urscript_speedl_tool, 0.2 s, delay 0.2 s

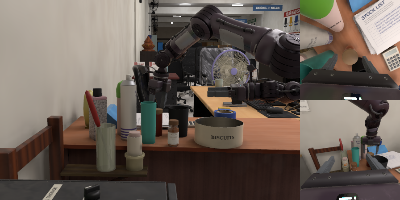R 229 154 1178, -98 4 19, 19 0 98, 100. L 32 246 1373, -11 99 8, 59 0 80, 78. Camera 376, 0 16 99, 100 -1 0

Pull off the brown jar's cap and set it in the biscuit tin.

speedl(in_tool([0.000, 0.000, 0.000, 0.00, 0.00, 0.00]), a=5) # right
rq_move(23) # right
speedl(in_tool([0.000, 0.001, 0.004, 0.00, 0.00, 0.00]), a=5) # left
rq_move(74) # left
